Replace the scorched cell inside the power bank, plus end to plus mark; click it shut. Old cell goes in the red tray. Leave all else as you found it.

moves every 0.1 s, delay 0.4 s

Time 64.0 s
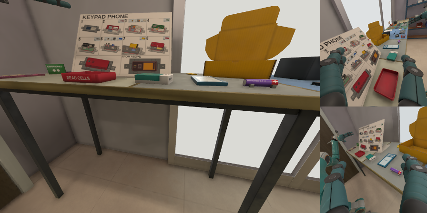C522 R568463277436515576576525559126t500425646i512574647m488574647e625502178 L432456340595514529524528407126t500575645i512426647m488426647e387509281 E536522

hold
R500497500 L500497500
R500490500e501486497 L500490499e504495506
R499481499e501475494 L499482499e506488509
R499476499e501470495 L500476500501500500500e505482509
R500474500500500500500e502470497 L500474500e503479509
R501475500e501472498 L500475500e502479507
R500479500e499477498 L500479500e502481505
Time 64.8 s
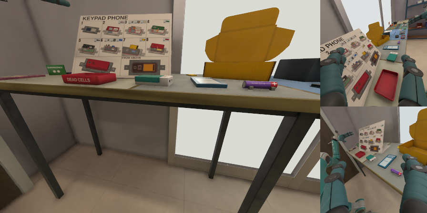C522 R568462276436515576576525559126t500425646i512574647m488574647e626499177 L431455340595514529524529407126t500575645i512426647m488426647e388509283 E536522

R500482500e498479497 L500482500e503483504
R500488501e496483495 L501487501499500500500e505486502
Re497491496 L501496502e504494500
R501501501 Le502499500
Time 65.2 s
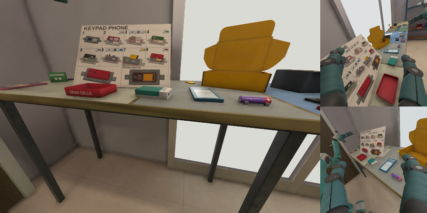C522 R567460275436515576576525559126t500425646i512574647m488574647e626496175 L431453339595513529524529407126t500575645i512426647m488426647e389510285 E536522

R501501500
R500498500500500500500
hold
B500500501
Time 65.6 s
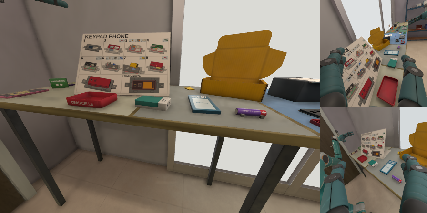C522 R567464275436515576576525559126t500425646i512574647m488574647e624498173 L431456339595514529524528407126t500575645i512426647m488426647e390512285 E536522

B500501508
B499504522
B498506537
B498508550
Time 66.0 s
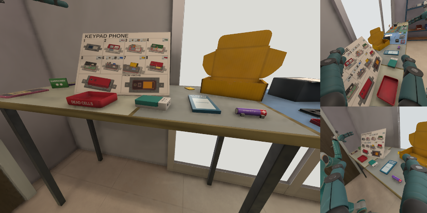C522 R567463275436515576576525559126t500425646i512574647m488574647e624498173 L431456339595514529524529407126t500575645i512426647m488426647e390512285 E536522

B497510560
B497511567
B497511570
B497511570
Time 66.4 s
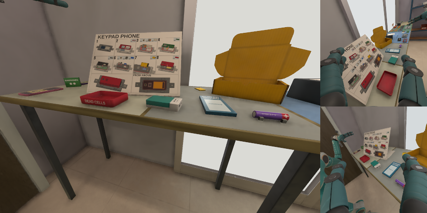C522 R567463275436515576576525559126t500425646i512574647m488574647e624498173 L431456339595514529524529407126t500575645i512426647m488426647e390512285 E536522

B497510565
R500500499 B497509556
B498508545
B499505532
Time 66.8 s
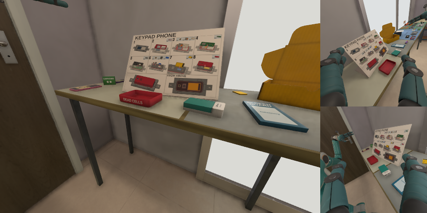C522 R567463275436515576576525559126t500425646i512574647m488574647e624498173 L431456339595514529524529407126t500575645i512426647m488426647e390512285 E536522

B499503518
hold
hold
hold
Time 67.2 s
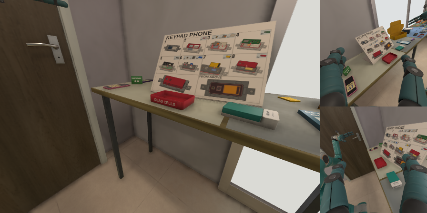C522 R567463275436515576576525559126t500425646i512574647m488574647e624498173 L431456339595514529524528407126t500575645i512426647m488426647e390512285 E536522

hold
hold
hold
E492499
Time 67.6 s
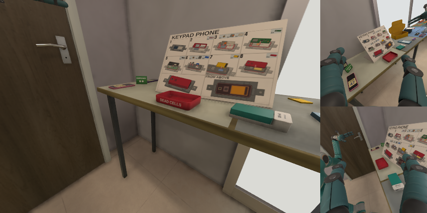C522 R567463275436515576576525559126t500425646i512574647m488574647e624498173 L431456339595514529524529407126t500575645i512426647m488426647e390512285 E536522

E468497
E436493
E409490
E398489
E408491
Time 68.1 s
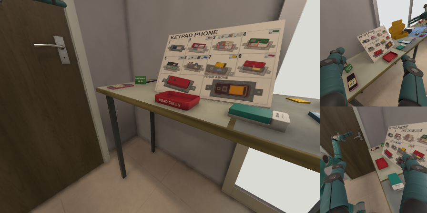C521 R565463278433515573574525562126t500425646i512574647m488574647e626498178 L426456336594514533528529408126t500575645i512426647m488426647e388512281 E534522

E436494
hold
hold
hold
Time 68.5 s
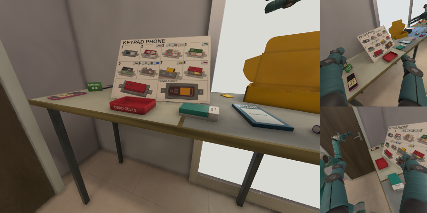C519 R539465297410515541544525586126t500425646i512574647m488574647e634499229 L388457296573514567562529427126t500575645i512426647m488426647e375513231 E511519

hold
hold
hold
R500502500t500501500i500499500m500499500 L506503502499503499500t500498500i500502500m500502500
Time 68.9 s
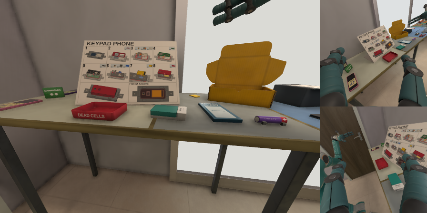C518 R530465301406515530533525591126t500425646i512574647m488574647e633499245 L381457282565514575570529434126t500575645i512426647m488426647e375513215 E504518

R499504501500500499500t500510500i500490500m500490500 L513506505498506497500t500490500i500510500m500510500
R498505502t500512500i500488500m500488500 L521510508496509495500t500488500i500512500m500512500
R498507502501499498500t500511499i500489499m500489499 L529514511495513493500t500489500i500511500m500511500
R498509503501499497500t500508499i500490499m500490499 L537517514494517492500t500492500i500511500m500511500
R498511503501499497500t500506500i500489500m500489500 L543519517492519493500t500494500i500511500m500511500
R497513503501499497500t500506500i500488500m500488500 L545520517492520496500t500495500i500511500m500511500
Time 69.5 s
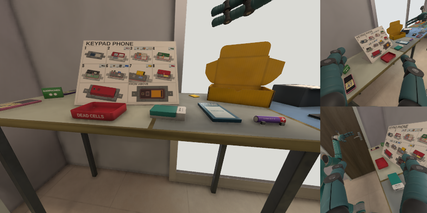C518 R529466301406516530533525591119t500431646i512567647m488567647e633499245 L385459283570513570566525429119t500569646i512432647m488432647e376515217 E504518

R496515504501499496500t500506500i500488500m500488500 L545520517493521498500t500494500i500511500m500511500
R496517505501499496500t500507500i500488500m500488500 L545520517493521500500t500493500i500504500m500504500
R496518505502499496500t500508500i500488500m500488500 L545520517493520503500t500492500i500504500m500504500
R496520505502499495500t500509500i500488500m500488500 L546520517494520506500t500492500i500504500m500504500
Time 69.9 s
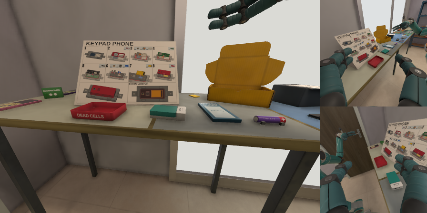C518 R528470302406519529533522592095t500442646i512554647m488554647e632500246 L402467289587512548547510412095t500558646i512446647m488446647e379520224 E504518

R496521506502499494500t500509500i500495500m500495500 L546520517494519508500t500501500i500502500m500502500
R496521506501498494500t500509500i500495500m500495500 L547519518495518510500t500489499i500512499m500512499
R496521506501498494500t500509500 L547519518497517512500t500497500i500502500m500502500
R496521506502498495500t500502500 L547519517498516515500
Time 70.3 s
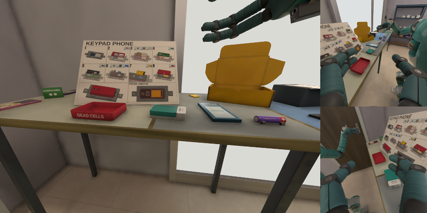C518 R526478304407524528532518593072t500450646i512540647m488540647e631502247 L423476296597517517517501401080t500550646i512453647m488453647e380519237 E504518

R496521505502498495500t500513498i500488498m500488498 L548519516499514517500t500501500
R496521505502498494500t500502500i500499500m500499500 L548518516501512519500
R496521506502498494500t500514498i500492499m500492499 L549516516502511521500e517472549
R496521506501498495500t500499501i500505501m500505501 L550514517503509522500e518463549
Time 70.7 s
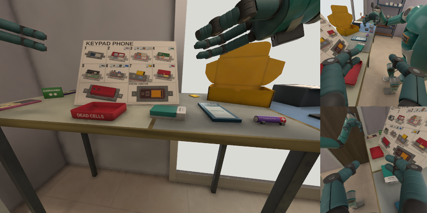C518 R525488307409532526531513594056t500461646i512534647m488534647e629503249 L444485303594533488489494401067t500544646i512460647m488460647e383513255 E504518

R497521505501498495500 L550514516505508523500e527465549
R497520504502498495500 L550515515508506524500e534467546
R498519505502498495500t500498500 L550517515509503524500e539468542
R498517505501499495500 L547518514510501523500e541468536
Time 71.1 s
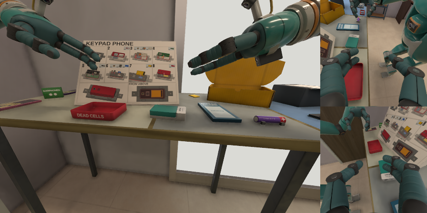C518 R523498310411538524529508595041t500470645i512527646m488527646e627505251 L465494310576559472473489404070t500544646i512458647m488458647e390500277 E504518

R498515504501499496500 L545520513510500522500e545471532
R498513503501498497500 L541519511511499520500e546478526
R499512503501498497500 L537518509511498518500e544480520
R499509502501499497500 L533515508510497516500e541478515
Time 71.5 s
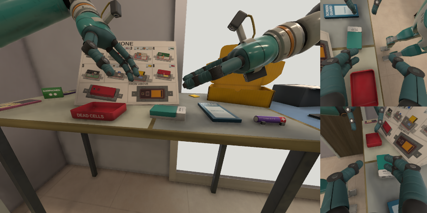C518 R521507312413544522526504596049t500466646i512532647m488532647e625507253 L485502316547585474469488406070t500544646i512458647m488458647e407486296 E504518

R499507501 L529513508509497514500e539483511
R499505501500500499500 L522510506507498510500e531488507
R499503501500500499500 L514507503505499507500e520490504
R499501501 L506503502
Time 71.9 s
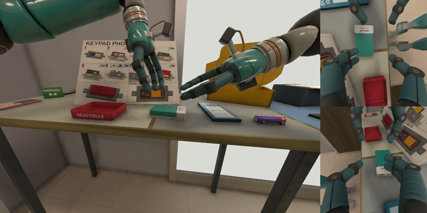C518 R521513313415548521524501597049t500466645i512532647m488532647e623508254 L502510322519598489473494404070t500544646i512458647m488458647e427476305 E504518

hold
R500500500
hold
R500501500 L501501499
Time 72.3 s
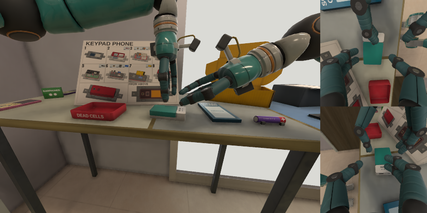C518 R520514314416550521524500597049t500466645i512532647m488532647e623508254 L510514324505600498476500403070t500544646i512458647m488458647e436472307 E504518

R497505502 L501507499
R494509503 L500513499
R495511502 L499517500
R498511501 L499518500
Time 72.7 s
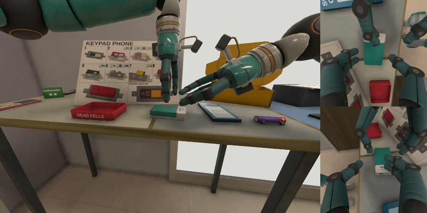C518 R520515314416550521524500597049t500466645i512532647m488532647e623508254 L510514324505600498476500403070t500544646i512458647m488458647e436472307 E504518

R499511500 L500516499
R500511500 L501512500
R500510500 L500509500
R500513499 L499508500
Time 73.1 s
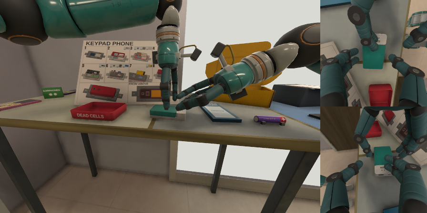C518 R519519315416550521524500597049t500466645i512532647m488532647e621510254 L510521324505600498476500403070t500544646i512458647m488458647e436476307 E504518

R501513499m500502501 L500506501
hold
hold
Rm500503502
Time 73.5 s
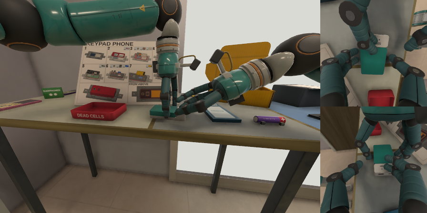C518 R518521315415548522524498597049t500466645i512532647m488531646e621512253 L510526324505600499476500403070t500544646i512458647m488458647e435478307 E504518

hold
hold
Rm500504502
L500500502
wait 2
Rm500505503
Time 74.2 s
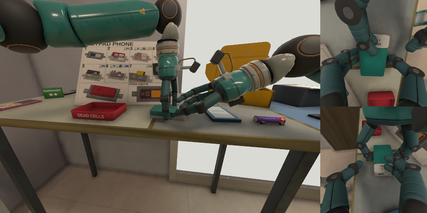C518 R518521315415548523524497597049t500466645i512532647m488532646e621512253 L510526324505600498476500403070t500544646i512458647m488458647e436479307 E504518

hold
Lt500492500i500508500m500508500
Lt500488500i500512500m500512500
Rm500506502 Lt500488500
Lt500498499i500502499m500502499
Lt500484496i500511497m500511497
Rm500507502 Lt500471491i500522495m500522495
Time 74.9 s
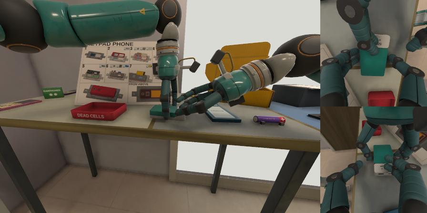C518 R518521315415548523524497597049t500466645i512532647m488532647e621512253 L510526324505600499476500403063t500541646i512461647m488461647e436479307 E504518

Lt500466488i500527493m500527493
hold
R500513500m500508502 L500499501t500464487i500530492m500530492
L500497501
L500497501
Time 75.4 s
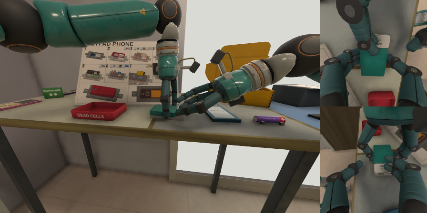C518 R518521315415548523524497597049t500466645i512532647m488532647e621512253 L510526324505600499476500403055t500536645i512464646m488464646e436479307 E504518

L500497502
Rm500508501 L500497502
L500496501
Rm500509501 L500496501
L500497501
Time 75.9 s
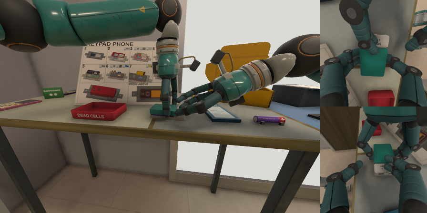C518 R518521315415548523524496597049t500466645i512532647m488532647e621512253 L510525324505600499476500403054t500535645i512464646m488464646e436478307 E504518

Rm500508502 L500498502
hold
hold
Rm500508503
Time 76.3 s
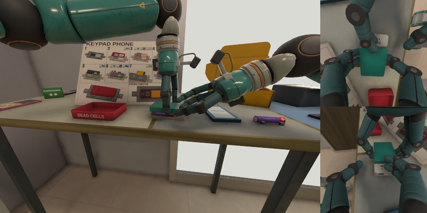C518 R518521315415548523524497597049t500466645i512532647m488533646e621512253 L510523324505600499476500403054t500535645i512464646m488464646e436477307 E504518

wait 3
L500501501
Rm500509503
hold
hold
Rm500510502 L493496502
L484491503
L471487504
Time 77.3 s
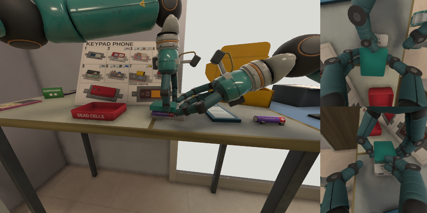C518 R518521315415548523524496597049t500466645i512532647m488532647e621512253 L510523324505600499476500403054t500535645i512464646m488464646e436477307 E504518

L459487504
L452489505
L449491505
L447495505
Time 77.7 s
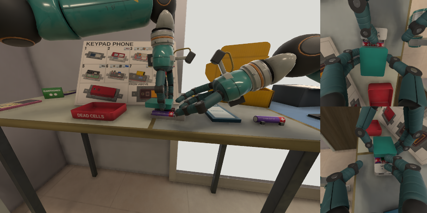C518 R518521315415548523524496597049t500466645i512532647m488533647e621512253 L503519325505600499476500403054t500535645i512464646m488464646e429475306 E504518

Rm500510501 L445500504
L445501504
L445501504
Rm500510502 L445502504
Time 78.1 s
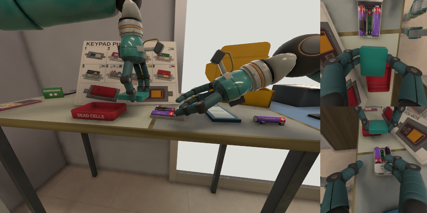C518 R518521315415548523524496597049t500466645i512532647m488533647e621512253 L481515326506600499476500403054t500535645i512464646m488464646e410472300 E504518

L446502504
Rm500510502 L446502504
L446503504
L451508504500500501500
